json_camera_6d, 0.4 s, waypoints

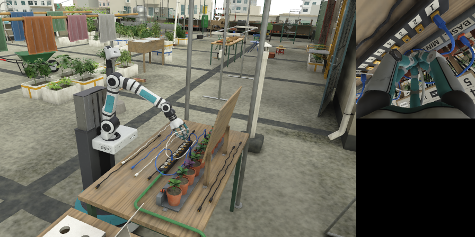R 45 134 1872, 51 85 14, 76 -36 -54, 6, tips 0 -7 138, 10 -5 145, 10 9 142, -10 9 143, -9 -4 144. Base. Camera 983, 3 -92 -40
{"arm": {"position": [0.045, 0.134, 1.872], "rotation": [0.409, -0.380, 0.829, 0.758, -0.364, -0.541], "gripper": 0.006, "thumb": [0.000, -0.007, 0.138], "index": [0.010, -0.005, 0.145], "middle": [0.010, 0.009, 0.142], "ring": [-0.010, 0.009, 0.143], "little": [-0.009, -0.004, 0.144]}, "base": [0.000, 0.000, 0.000]}

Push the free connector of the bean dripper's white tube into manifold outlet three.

{"arm": {"position": [0.046, 0.144, 1.876], "rotation": [0.408, -0.380, 0.830, 0.758, -0.366, -0.540], "gripper": 0.029, "thumb": [0.000, 0.014, 0.120], "index": [-0.031, 0.010, 0.095], "middle": [-0.016, -0.021, 0.102], "ring": [0.016, -0.022, 0.099], "little": [0.032, 0.011, 0.095]}, "base": [0.000, 0.000, 0.000]}
